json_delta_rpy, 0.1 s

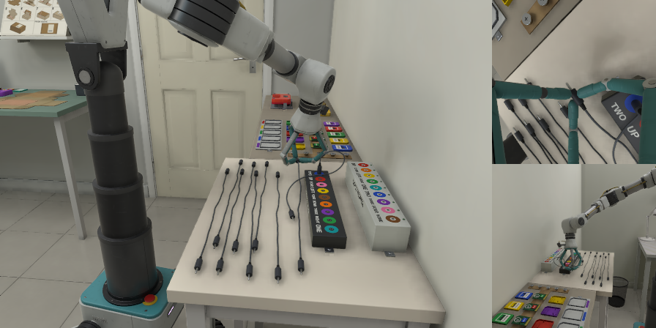R 507 164 25, -17 29 -94, 47 -81 -34, 10, tips 0 -11 166, 11 6 167, -10 5 166. Base. Camera 611 -817 426, -24 90 -38, 97 25 0

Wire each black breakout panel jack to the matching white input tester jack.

{"arm": {"position": {"x": 2.0, "y": -10.6, "z": 7.7}, "rotation": {"roll": -2.4, "pitch": -0.9, "yaw": 2.9}, "grip": 0.00}}
